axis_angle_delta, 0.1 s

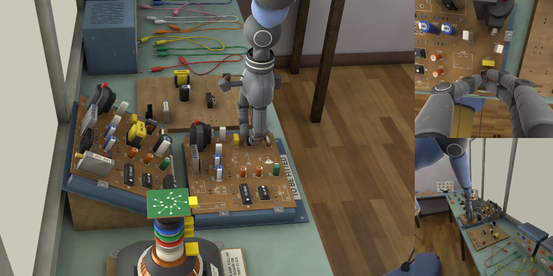R 653 -8 828, 0 0 -100, 29 -96 0, 9, tips 0 -16 175, 15 15 177, -15 16 177. Base. Camera 623 946 1591, 11 -76 -64, -99 -16 3

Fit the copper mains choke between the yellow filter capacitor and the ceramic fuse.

position: 0.0 -0.1 -0.7; gripper: 0.0; thumb: 0.0 2.5 -1.2; index: 0.0 -1.9 -0.8; middle: 0.0 -2.1 -0.9
base: 0.0 0.0 0.0
